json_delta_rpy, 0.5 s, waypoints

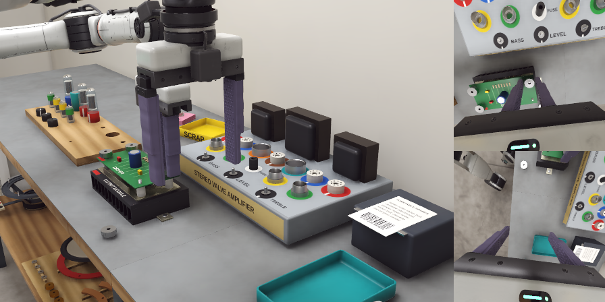R 524 -202 1017, 0 0 -100, 91 42 0, 108. L 493 60 908, 0 0 -100, 41 -91 0, 35. Camera 467 -850 1288, 14 92 -36, 99 -16 -3

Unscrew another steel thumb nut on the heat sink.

{"right": {"position": {"x": -0.2, "y": -0.3, "z": -0.3}}, "left": {"position": {"x": -0.3, "y": -0.2, "z": -0.3}, "rotation": {"roll": 0.4, "pitch": -0.2, "yaw": -66.9}}}
